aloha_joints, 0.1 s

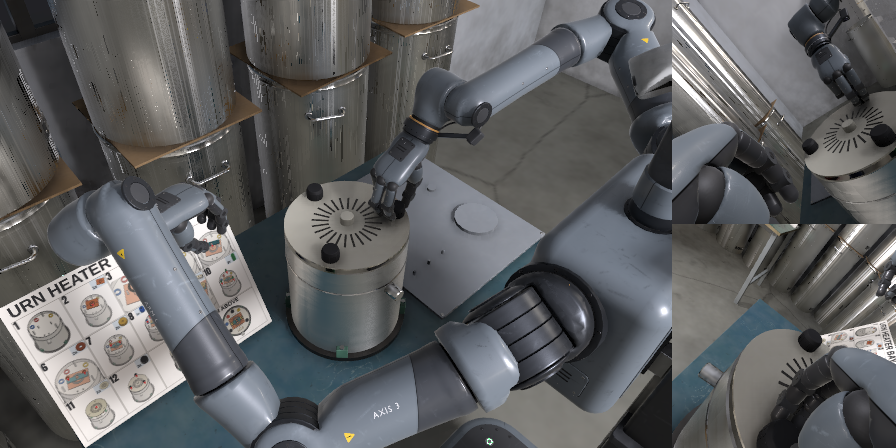R joints 95 64 -82 128 107 -44 -7, 430 32 287, 0 -1 -100, 5 100 -1, 24, tips 17 26 123, 25 67 124, 6 67 124, -13 41 58. L joints 26 63 16 92 116 -99 -48, 522 367 373, 10 -33 -94, -26 90 -35, 20, tips 17 -29 123, 25 -65 125, 6 -65 124, -14 -66 121. Torso joints 624. Base. Camera -51 625 991, 52 -48 -70, -67 -74 0
[0.449, 1.103, 0.288, 1.605, 2.020, -1.723, -0.830, 0.21, 0.017, -0.029, 0.123, 0.025, -0.065, 0.125, 0.006, -0.065, 0.124, -0.014, -0.066, 0.121, 1.661, 1.119, -1.429, 2.241, 1.870, -0.765, -0.127, 0.25, 0.017, 0.026, 0.123, 0.025, 0.067, 0.124, 0.006, 0.067, 0.124, -0.013, 0.041, 0.058, 0.624, 0.000, 0.000, 0.000]

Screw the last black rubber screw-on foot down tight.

[0.449, 1.102, 0.286, 1.603, 2.019, -1.723, -0.832, 0.21, 0.017, -0.028, 0.124, 0.025, -0.065, 0.125, 0.006, -0.065, 0.124, -0.015, -0.065, 0.121, 1.753, 1.162, -1.580, 2.368, 1.473, -0.682, 0.485, 0.10, 0.018, 0.035, 0.121, 0.025, 0.065, 0.124, 0.006, 0.064, 0.123, -0.013, 0.042, 0.057, 0.624, 0.000, 0.000, 0.000]
